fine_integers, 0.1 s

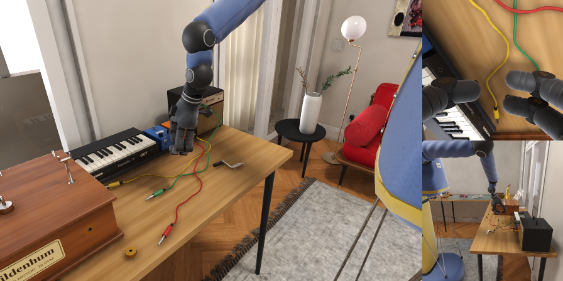R 731 -79 908, 36 7 -93, -78 58 -25, 24, tips 0 -24 159, 15 23 160, -15 22 160. Base. Camera 172 487 1355, 52 -71 -48, -81 -59 0
73124,-7878,90755,-12925,24619,-1445,2434,0,-2431,15904,1517,2270,16013,-1517,2236,15984,0,0,0

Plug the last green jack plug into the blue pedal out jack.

72191,-2870,88649,-16026,24202,-1027,2432,0,-2424,15906,1517,2280,16006,-1517,2280,16003,13,5,3
